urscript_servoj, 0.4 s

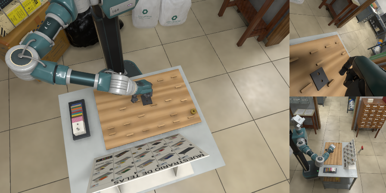R joints 88 56 -104 111 -73 44 121, 467 -94 106, 20 1 -98, -14 99 -2, 36, tips 15 12 111, 15 81 112, 6 44 74, -10 40 66, -22 39 59. Torso joints 676. Base. Camera 799 -317 946, -35 25 -90, 53 85 3
servoj([1.5300, 0.9859, -1.8091, 1.9354, -1.2781, 0.7737, 2.1139])
rq_move(160)
set_thumb([0.015, 0.012, 0.111])
set_index([0.015, 0.081, 0.112])
set_middle([0.006, 0.044, 0.074])
set_ring([-0.010, 0.040, 0.066])
set_little([-0.022, 0.039, 0.059])
set_torso([0.676])
set_base([0.000, 0.000, 0.0000])

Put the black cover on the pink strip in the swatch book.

servoj([1.5070, 0.8801, -1.9311, 1.9073, -1.5389, 0.5853, 2.7199])
rq_move(161)
set_thumb([0.016, 0.012, 0.112])
set_ring([-0.010, 0.040, 0.065])
set_little([-0.021, 0.039, 0.059])
